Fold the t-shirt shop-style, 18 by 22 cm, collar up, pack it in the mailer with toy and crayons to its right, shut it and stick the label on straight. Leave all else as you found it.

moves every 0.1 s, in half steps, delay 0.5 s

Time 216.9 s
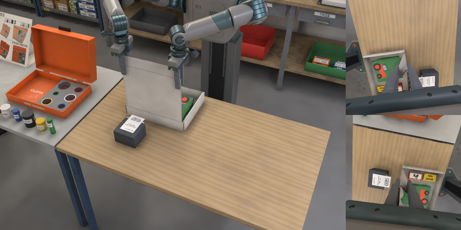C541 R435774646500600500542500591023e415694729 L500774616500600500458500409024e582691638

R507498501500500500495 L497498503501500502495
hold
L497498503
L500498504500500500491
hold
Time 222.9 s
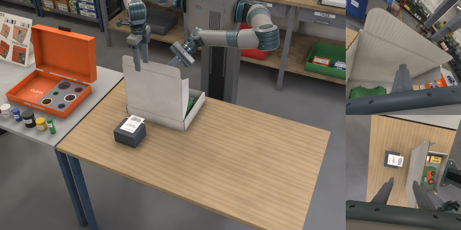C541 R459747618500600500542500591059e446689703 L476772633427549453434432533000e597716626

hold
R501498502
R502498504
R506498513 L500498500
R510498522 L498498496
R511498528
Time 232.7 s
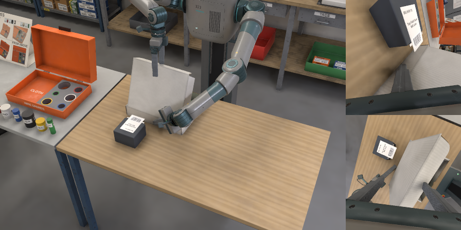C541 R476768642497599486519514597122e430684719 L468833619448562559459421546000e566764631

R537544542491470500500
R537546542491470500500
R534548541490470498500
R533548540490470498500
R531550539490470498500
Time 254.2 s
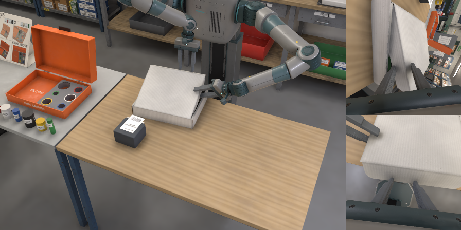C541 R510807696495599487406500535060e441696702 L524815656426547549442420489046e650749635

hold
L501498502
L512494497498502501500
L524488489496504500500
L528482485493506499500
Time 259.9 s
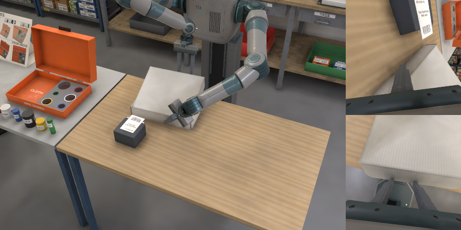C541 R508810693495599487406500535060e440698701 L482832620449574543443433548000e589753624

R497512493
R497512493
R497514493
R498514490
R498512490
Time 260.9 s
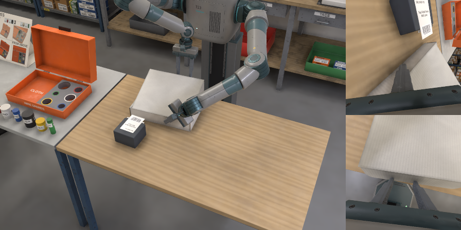C541 R507813689495599487406500535060e439702701 L482832620449574543443433548000e589752624

hold
hold
hold
R499498503
R501498506 L501496506500504500510
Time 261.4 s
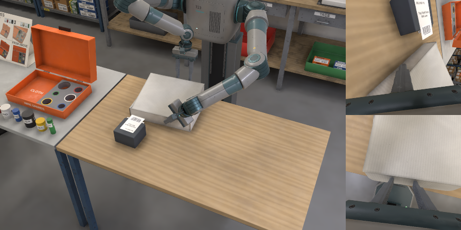C541 R506816688495599487407500535060e438704700 L482832619449574543443433548000e589752624

R502496510 L498482501495510504509e492494502
R503496512 L495466498490520511507e492492502
R505496515 L493452494485526516500e489488501
R505496515 L496452495484528518517
R505496515500502500500 L496458502482530519500
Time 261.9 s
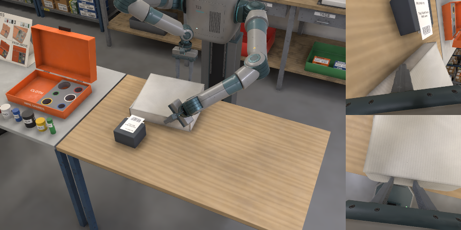C541 R506816687495599487407500535060e438704700 L482832619449574543443433548000e590752624

R504496514 L498464510481532522516
R503498512 L497468521481536522500
R502498508 L498468529480536523517
L498472538480536523500
L499474542480536523516
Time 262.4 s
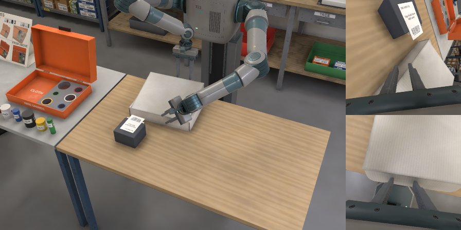C541 R507815690495599487406500535060e439704699 L481826618449574544457433561031e589750624

L499480542480536523500
L500486539480536523512
L505494535481534520500
L508498532482532519511
L509502529482530519500
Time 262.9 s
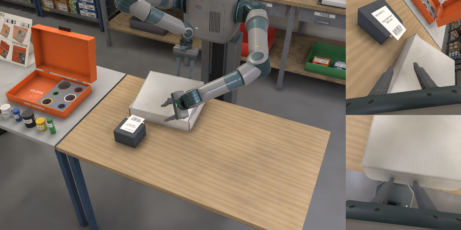C541 R507815691495599487407500536060e439703699 L481820623449572547484438577077e591750624

L510506526482530519512
L509508524482530519500
L507508521483528516500
L506510517490520511500
L504514514
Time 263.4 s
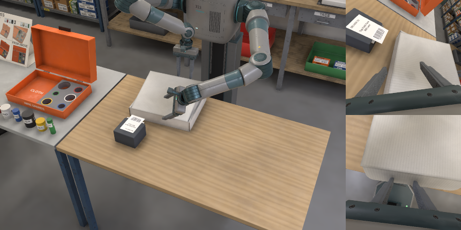C541 R507815691495599487407500536060e439703699 L481818630450571549512449585103e594751624

L503516512
L502518510
hold
L502508504
hold
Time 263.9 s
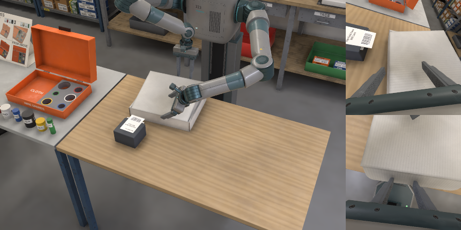C541 R507815691495599487407500536060e439703699 L483820634451571551533461586115e596755624

hold
hold
hold
R504500514e504496500 L500498504
R507500525 Le493496499
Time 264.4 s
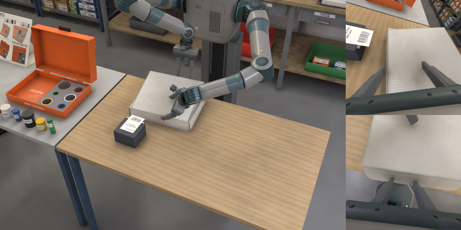C541 R507815691495599487407500536060e439703699 L483823635451571551534461586115e596757624

R509500535 L501496506
R509502535500502500500
R510512533
R511524528
R506534519
R502540510
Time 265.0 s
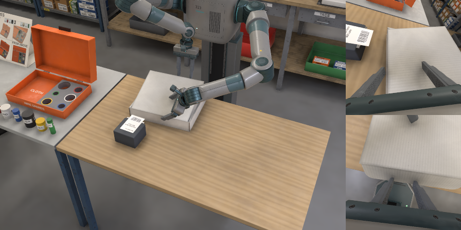C541 R508815692495599487407500536060e440703699 L483823635451571551534461586115e596757624

R498538501e499538487
R498534496e499530489 L501498502500500500500
R497524493
R495516489
R493510485
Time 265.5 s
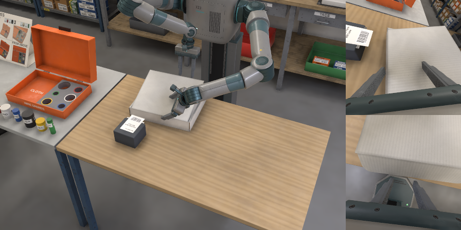C541 R510818698495599487407500537060e443706696 L483823635451570551534461586115e596756624

R493506484
R493504484
R493502484
R493500484
R492500482
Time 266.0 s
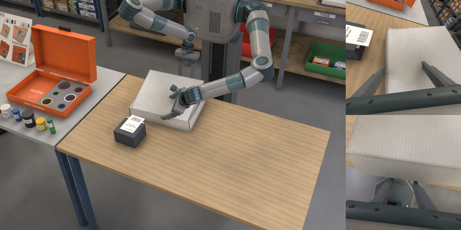C541 R509825697495599487407500537060e443712694 L483823635451570551534461586115e596756624

R491498480
R492498482
R493498484
R493498484e492494506
R493498484e492492506
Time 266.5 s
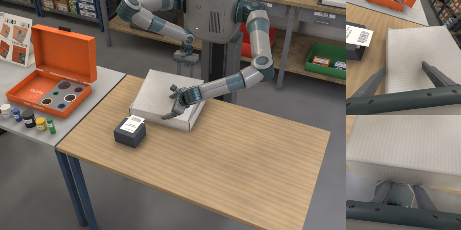C541 R508826693495599488407500537060e441713695 L483822635451570551534461586115e596756624

R493496485
R494496487 L501508506
R495496489
R495496489
R495496489
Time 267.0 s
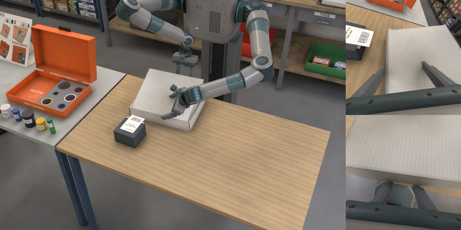C541 R506826690495599488407500537060e440713695 L483822635450570552533460585115e596756624

hold
hold
hold
hold
hold
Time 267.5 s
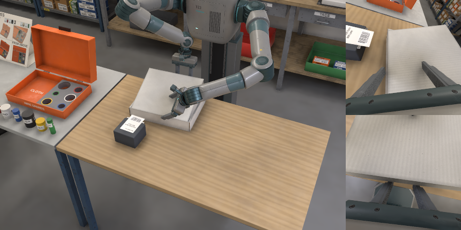C541 R506826688495599488407500537060e439712696 L483821635450569552533460585115e596756624

R498494496 L501510506494500501500
L502512508492500502500
L502512508489502501500
R498494496 L502514508489502501500
L502518510489502501500
L502520510488502503500
R498494496 L502520510488502503500
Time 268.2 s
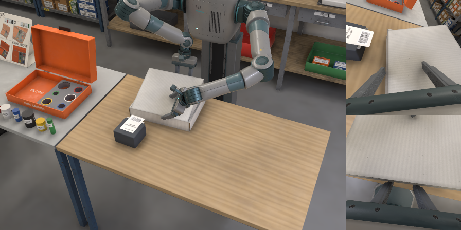C541 R505827687495599488407500537060e439712696 L483821635450569552533459585115e596756624

L502520510486502502500
L502520510486500502500
L502520510486500502500
hold
L500518509489502501500
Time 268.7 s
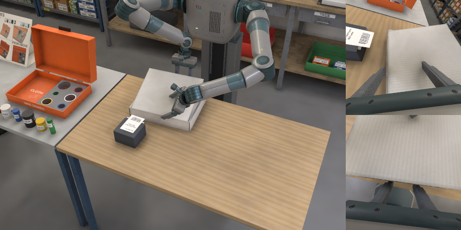C541 R505826687495599488407499537060e439712696 L483821635449570550534463586115e597755624

L500518509489502501500
hold
hold
hold
hold
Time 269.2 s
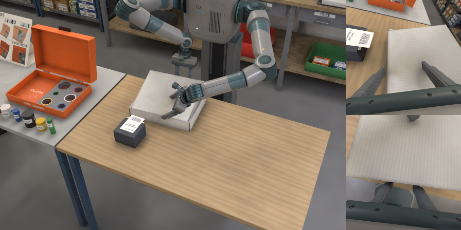C541 R505826687495599488407499537060e439712696 L484822635448572546534468588115e599755624

L500502504
hold
hold
hold
R504498505
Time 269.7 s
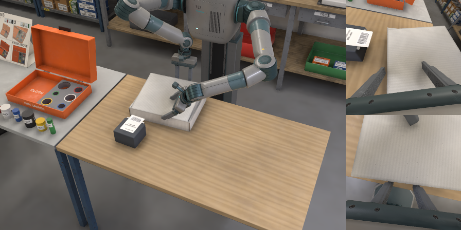C541 R505826687495599488407499537060e439712697 L484824635448573545535470589115e600755624

R509496511
R512494517
R512490517 L500502504498500501500
R509480516 L501502506496500502500
R505468511e502472510 L501504506495500502500
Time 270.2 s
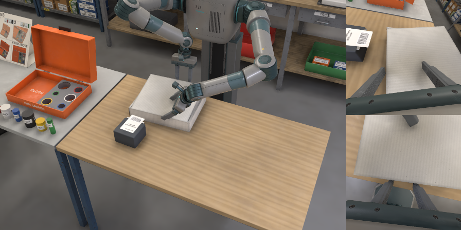C541 R505826687495599488407500537060e439712697 L484824635448573544535472589115e600754624

R502458508e500460515 L501504506493500503500
R500452504500500500505 L501506506
R494454501504500498500 L501504506494500501500
R483460497507500497505
R469470490509500496500 L500504504496500500500
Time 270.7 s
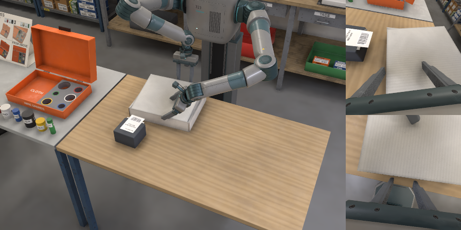C541 R507825689495599487407500537060e440711696 L484824635448573543535472589115e600754624

R462478484511500495505 L500504504
R460488481511500495500
R462498475511500495505
R470508477511500495500
R475514479511500495500e478520510
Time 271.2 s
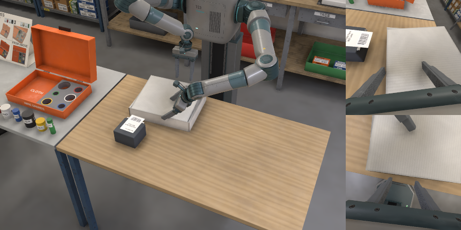C541 R506816689495599489407500537070e439703700 L484825636446574541535476590115e601753623

R485516487
R492516493
R497518499
R500520500
R500522500
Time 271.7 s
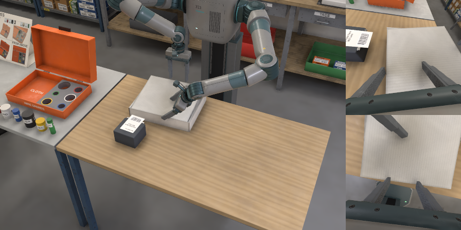C541 R499814685499600496407500537080e430704706 L484825636446574540535476591115e601753623

R498522501
R499524503
R499526503
R501528502500500500500
R501528502
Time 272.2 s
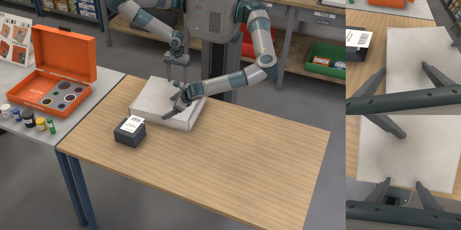C541 R497818683500600500407500537080e428707706 L484825636446574540535476591115e601753623

R501520502
hold
hold
hold
R501502502 L498480501506498499494
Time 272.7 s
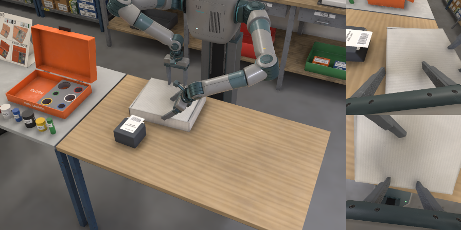C541 R497824683500600500407500537080e428711704 L484825636446574540535477591115e601753623

R501506502 L497464497512494501489
R501506502 L493454494516492501500
R499508503 L493456490520490500492
R499508503 L491464484526488499500
R499508503 L490470478530484499491
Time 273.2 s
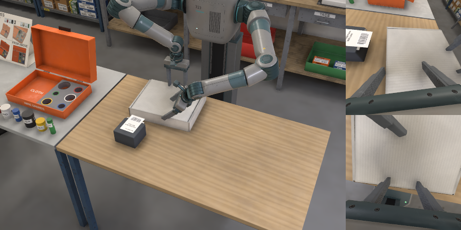C541 R497825683500600500407500537080e429713704 L484825636446574540535477591114e601753623

R501508502 L491474471535480499500
R501506502 L492478464537478499490
L493480457538478500500
R501502502 L492482453538480500492
L493484451538480500500
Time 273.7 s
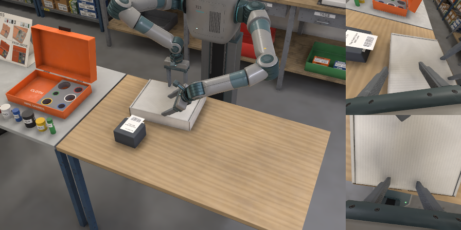C541 R497827683500600500407500537080e429714703 L483818634444569546529465589088e602753623

L490484450539478500491
L489486452539478498500
L485488456539478498492
L483494462537478499500
L475500465538478500493
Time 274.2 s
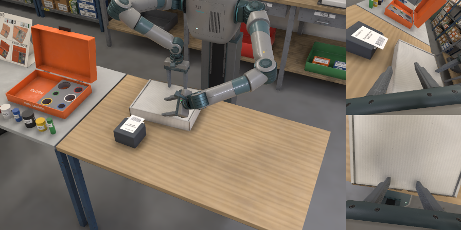C541 R497828683500600500407500537080e429714703 L481814625437556553517443580069e600759624

L471510469539478500500
L467518471539478500492
L464522475539478500500
L464526479539478500492
L467526484539476500500
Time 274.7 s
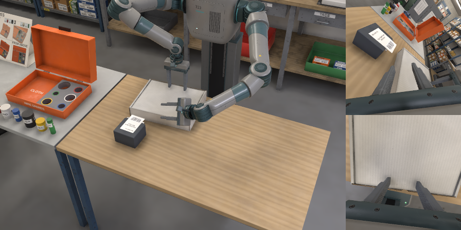C541 R497828683500600500407500537080e429714703 L478812616429542557505423563045e595765626

L468522493539478498500
L473520499532480498500
L476516505526484499500
L477514508520488500500
L477512513518490501497
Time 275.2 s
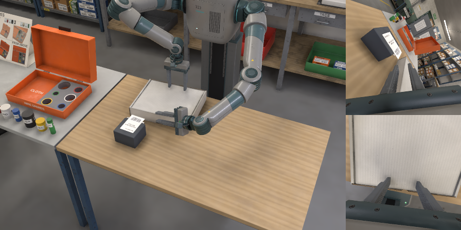C541 R497828683500600500407500537080e429714703 L471816610421527555497408539029e585774629

L475510513515490500500
L474510514515490500500
L474506514517490499500
L474506514517490499500
hold
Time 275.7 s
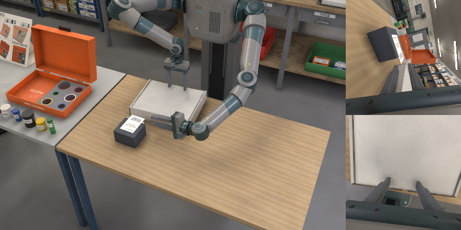C541 R497828683500600500407500537080e429714703 L466820610415516550492402519029e582782633

L490500507
hold
hold
hold
R501490502500500500495 L491500509500500500497
